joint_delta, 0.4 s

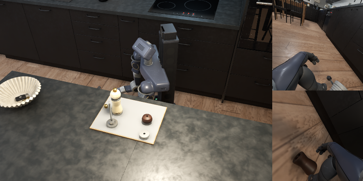R joints 39 13 -45 63 -20 -101 106, 322 -333 105, -30 9 -95, -30 -95 1, 74, tips 15 2 124, 24 91 125, 6 91 125, -10 41 66, -22 39 60. L joints 18 43 -66 85 57 -44 46, 493 -142 417, -25 -75 -61, -95 31 0, 70, tips 15 -4 124, 24 -89 126, 6 -89 125, -10 -40 66, -21 -39 60. Torso joints 55. Base. Camera 311 1680 2014, -8 -75 -66, -99 13 -3

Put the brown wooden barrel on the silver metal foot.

R450536512369544584559500t500500500i500500500m500500500r500500500l500500500 L500499500500500500499499t500500500i500500500m500500500r500501499l500500500 B500500500
